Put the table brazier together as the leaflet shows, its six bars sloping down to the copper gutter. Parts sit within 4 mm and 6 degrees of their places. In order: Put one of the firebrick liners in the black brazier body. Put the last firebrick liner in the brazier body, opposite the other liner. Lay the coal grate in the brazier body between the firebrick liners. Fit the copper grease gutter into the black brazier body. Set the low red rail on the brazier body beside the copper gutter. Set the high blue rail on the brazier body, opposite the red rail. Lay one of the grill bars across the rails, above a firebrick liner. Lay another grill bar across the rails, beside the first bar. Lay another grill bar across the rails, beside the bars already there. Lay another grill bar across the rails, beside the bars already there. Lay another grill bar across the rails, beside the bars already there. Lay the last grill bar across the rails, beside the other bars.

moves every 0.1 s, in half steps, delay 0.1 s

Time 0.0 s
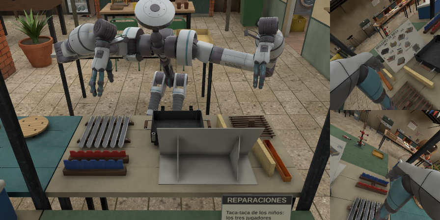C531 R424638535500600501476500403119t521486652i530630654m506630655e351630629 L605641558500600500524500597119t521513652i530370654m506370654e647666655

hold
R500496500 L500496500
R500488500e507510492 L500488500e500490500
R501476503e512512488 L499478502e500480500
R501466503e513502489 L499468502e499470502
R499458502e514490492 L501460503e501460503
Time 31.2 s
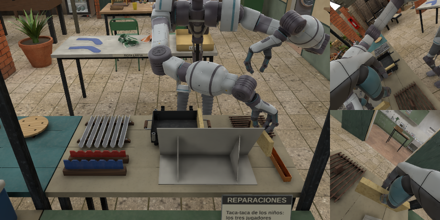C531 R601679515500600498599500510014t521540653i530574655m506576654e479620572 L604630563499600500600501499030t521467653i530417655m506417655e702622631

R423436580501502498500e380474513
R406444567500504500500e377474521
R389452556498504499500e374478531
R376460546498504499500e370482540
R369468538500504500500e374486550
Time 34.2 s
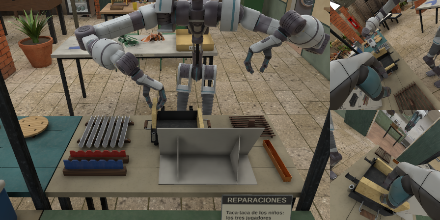C531 R479674554501599490600498496014t522541653i530574655m506576654e381613642 L604630563499600500600501499030t521467653i530417655m506417655e702622631

R499508502
R500506500498498499500
R497504501498496499500
R496502502500496500500
R496502502500496500500
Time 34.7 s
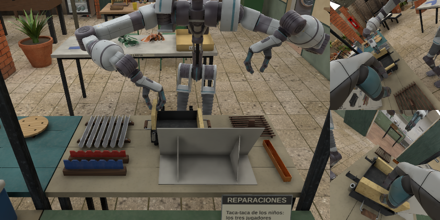C531 R478677554502599490600497498014t522541653i530574655m506576654e381614642 L604630563499600500600501499030t521467653i530417655m506417655e702622631

R498502503
R498504503
R501504503
R501506503
R501506503
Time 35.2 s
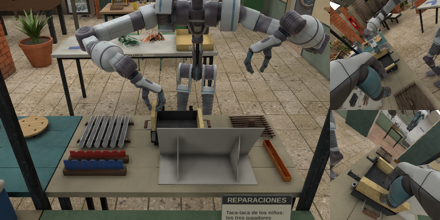C531 R478679555503599490600497499014t522541653i530574655m506575654e381615643 L604630563499600500600501499030t521467653i530417655m506417655e702622631

R501506503
R501506503500502500500
R500504500502504501500
R498502499502504501500
R498502499500504500500
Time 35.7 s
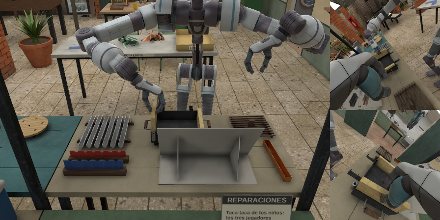C531 R478681554502600491600498497014t522540653i530574655m506575654e381616642 L604630563499600500600501499030t521467653i530417655m506417655e702622631

R498502499500504500500
R498502499502502501500
R499504497
R500506496504502500500
R502508497504500500500
